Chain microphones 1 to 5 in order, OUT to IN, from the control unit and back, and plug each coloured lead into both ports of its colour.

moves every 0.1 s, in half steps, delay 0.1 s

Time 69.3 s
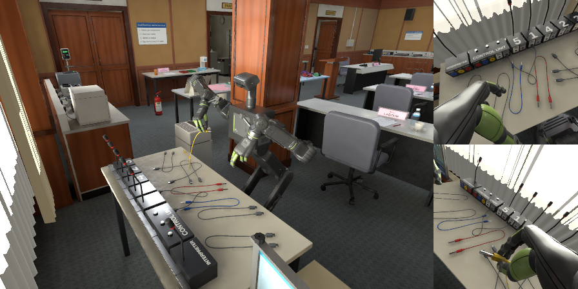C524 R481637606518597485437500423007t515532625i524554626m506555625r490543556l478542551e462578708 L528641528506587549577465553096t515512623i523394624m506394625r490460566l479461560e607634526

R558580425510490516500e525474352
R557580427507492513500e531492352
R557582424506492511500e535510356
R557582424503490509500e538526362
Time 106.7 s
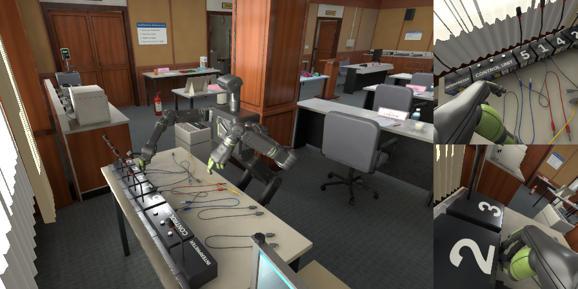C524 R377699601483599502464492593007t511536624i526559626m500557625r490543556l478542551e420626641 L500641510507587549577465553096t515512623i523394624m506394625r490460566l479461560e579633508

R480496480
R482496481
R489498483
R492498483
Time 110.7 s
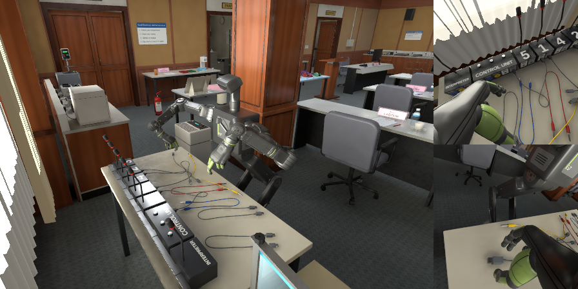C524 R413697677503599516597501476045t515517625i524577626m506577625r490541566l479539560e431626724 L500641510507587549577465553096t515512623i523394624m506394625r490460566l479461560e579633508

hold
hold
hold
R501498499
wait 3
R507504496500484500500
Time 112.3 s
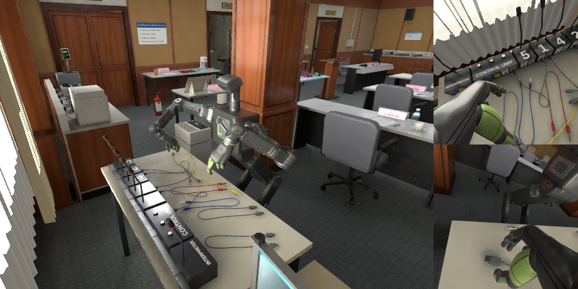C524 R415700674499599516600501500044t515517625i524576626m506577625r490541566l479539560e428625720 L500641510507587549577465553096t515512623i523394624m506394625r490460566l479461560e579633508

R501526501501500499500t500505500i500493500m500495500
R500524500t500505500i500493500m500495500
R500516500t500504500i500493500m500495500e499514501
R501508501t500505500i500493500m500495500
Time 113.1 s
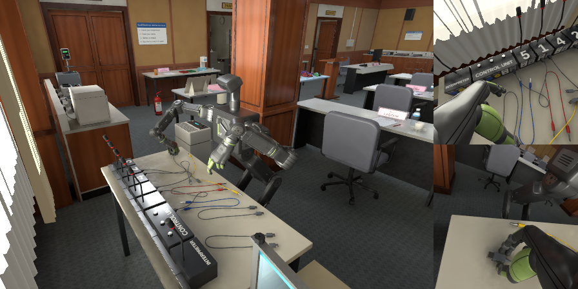C524 R416706674499599517600501500015t515530625i524558626m506562625r490541566l479539560e427628718 L500641510507587549577465553096t515512623i523394624m506394625r490460566l479461560e580633508

Rt500501500i499498499m500495500
Rm500495500
Rm500495500
Rt500506499i500496499m500499500
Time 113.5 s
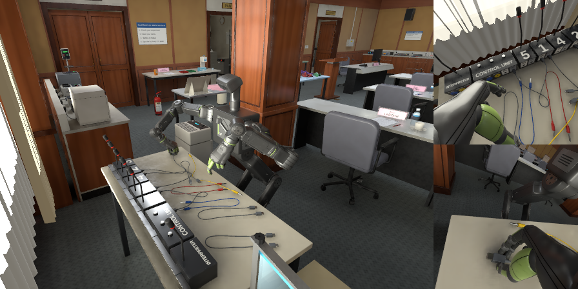C524 R416706674499599517600501500013t515529625i524557626m506557626r490541566l479539560e427628718 L500641510507587549577465553096t515512623i523394624m506394625r490460566l479461560e580633508

Rt501513496i499493498m500497498r500500499l500500499
Rt501519494i498491497m499495496r500500497l500500497
Ri498491497m499494497l501500497
Rt502516495i498490497r500500497
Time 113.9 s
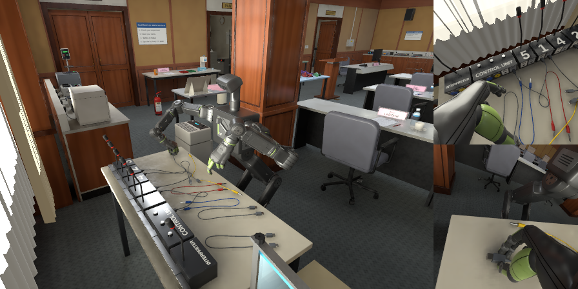C524 R415706674499599517600501500010t514532624i524556626m506557625r490541564l479539558e427628718 L500641510507587549577465553096t515512623i523394624m506394625r490460566l479461560e580633508

R499486496r500500497l501501497
R494466489499496499500t502516495
R489452480499480499500t502517495m500493497r500500497l500500498
R485448473499458499500r500500497l500500498
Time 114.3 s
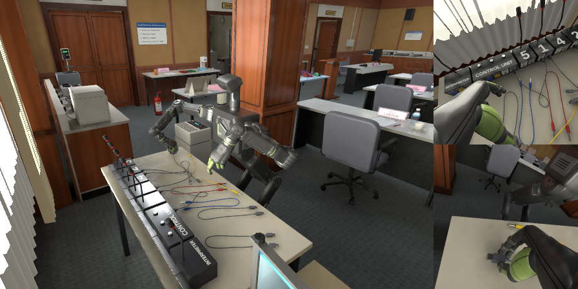C524 R414701672499599516600500506010t514532624i524556626m506557625r490540560l479540554e426627716 L500641510507587549577465553096t515512623i523394624m506394625r490460566l479461560e580633508

R480454463500442497500
R475462455501436499500t502518495i498489496r500501498l500501498
R471472450501436499500t503519494m500492497
R469482449500434497500i497489496r499501499l500501499e471480422
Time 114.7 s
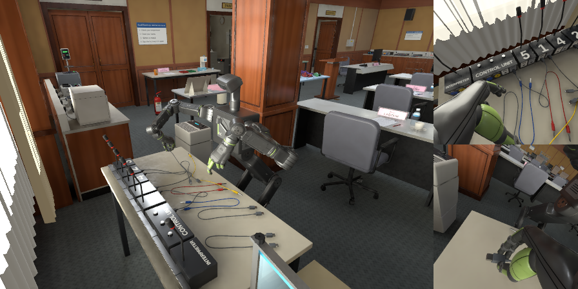C524 R409693664493599515589499545009t514532625i525556626m506557625r490541558l479540552e421624707 L500641510507587549577465553096t515512623i523394624m506394625r490460566l479461560e580633508

R471490447503436497500t503520494m499491496r499501499l500501499
R469494446501436499500i497488496
R469498446501436499500
R468500447501436499500r500501499
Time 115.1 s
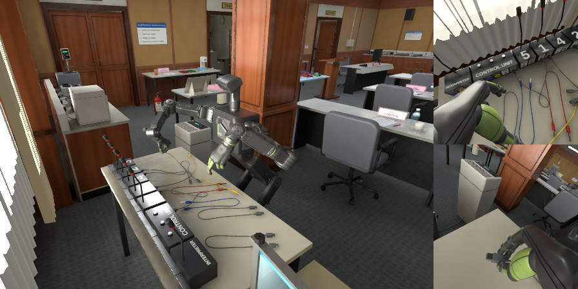C524 R402691652489599512557497582009t514532625i525556627m506557625r490542557l478541551e416621691 L500641510507587549577465553096t515512623i523394624m506394625r490460566l479461560e579633508

R468504447501436499500
R466508449501434499500
R465510450503436500500
R465514453501438501500e499494462
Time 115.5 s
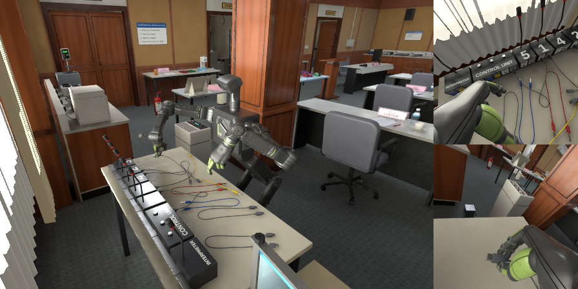C524 R395692640485599507512495599009t514532625i525555627m506557625r490542556l478541551e414620679 L500641510507587549577465553096t515512623i523394624m506394625r490460566l479461560e579633508

R466518457500444500500e500494469
R468520464500458500500
R470522470500474500500
R476522476
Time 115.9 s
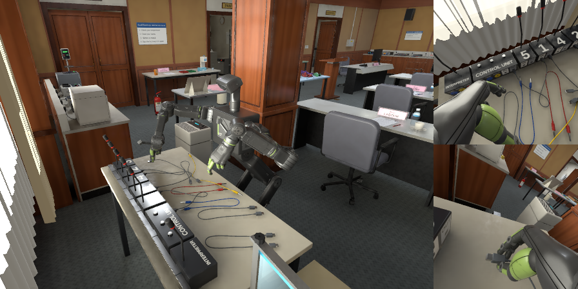C524 R387697630483598503476493597009t514532625i525555627m506557625r490542556l478541551e414620671 L500641510507587549577465553096t515512623i523394624m506394625r490460566l479461560e580633508

R483516486499498501500
hold
hold
hold
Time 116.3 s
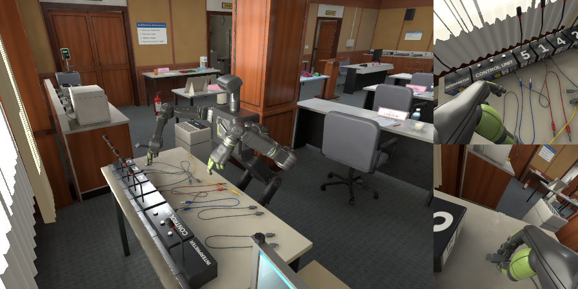C524 R384700627482598502473493596009t514532625i525555627m506557625r490542556l478541551e414622667 L500641510507587549577465553096t515512623i523394624m506394625r490460566l479461560e579633508

hold
hold
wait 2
R483498494497500500500
R466496483494502500500
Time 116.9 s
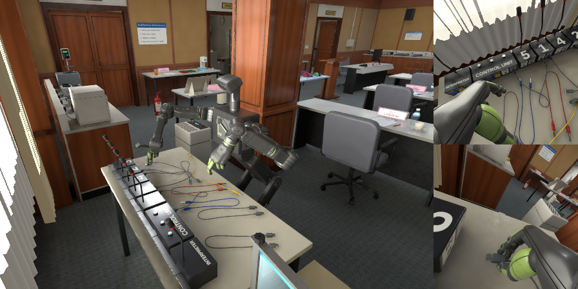C524 R384699627482598502473494596009t514532625i525555627m506557625r490542556l478541551e414622668 L500641510507587549577465553096t515512623i523394624m506394625r490460566l479461560e580633508

R456496473
R454498470497502500500
R458498471
R468498479
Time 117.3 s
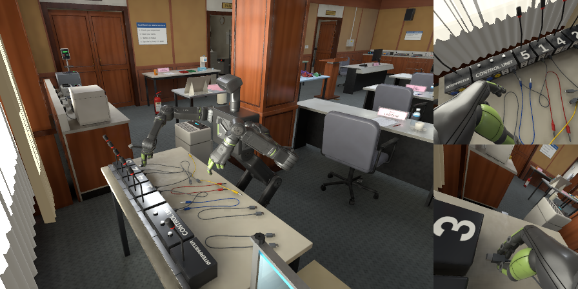C524 R374699621483598499475496597009t514532625i525555627m506557625r490542556l478541551e414624662 L500641510507587549577465553096t515512623i523394624m506394625r490460566l479461560e579633508

R480498489499500501500
R489498497
R493498499
R494498497
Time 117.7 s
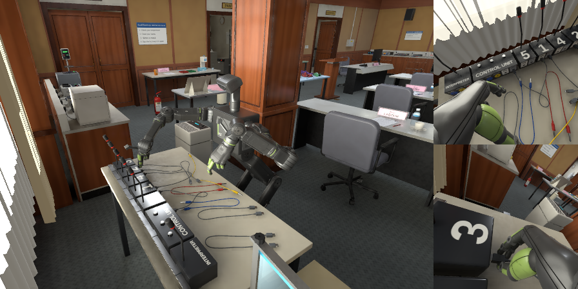C524 R370699618482598499475496597009t514532625i525555627m506557625r490542556l478541551e415625657 L500641510507587549577465553096t515512623i523394624m506394625r490460566l479461560e580633508

R494498497
R493498499
hold
hold
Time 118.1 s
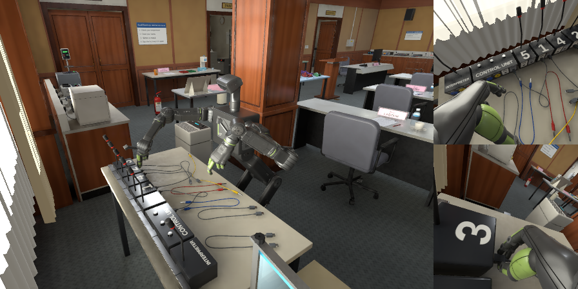C524 R369699617482598499475496597009t513532625i525555626m506557625r490542556l478541551e415626656 L500641510507587549577465553096t515512623i523394624m506394625r490460566l479461560e580633508

hold
Rt505529488i495484493m499487493
R497498500t506536484i494481491m499484491
R493498496i494480491
R490500490t507536484
R489500486m502484492
